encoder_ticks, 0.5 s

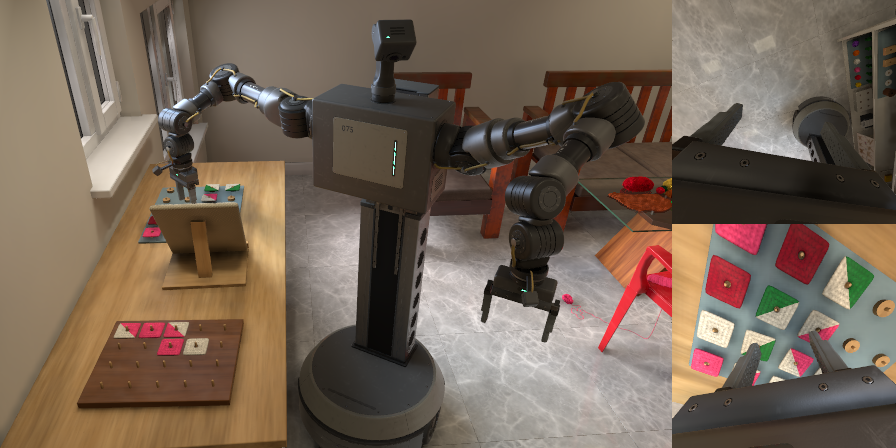R joints 79 115 -100 108 -69 -2 100, 151 -670 81, 0 0 -100, -30 -95 0, 68. L joints -34 130 17 110 -56 22 135, 447 481 229, 0 0 -100, 0 -100 0, 110. Torso joints 723. Base. Camera 1340 531 947, -76 -40 -51, -47 88 1
2943,3357,911,3282,1259,2027,3190,68,1658,3529,2239,3305,1414,2298,3590,110,723,0,0,2048

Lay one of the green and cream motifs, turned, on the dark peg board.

2950,3575,840,3289,1309,2040,3216,68,1658,3530,2239,3305,1413,2299,3589,110,723,0,0,2048
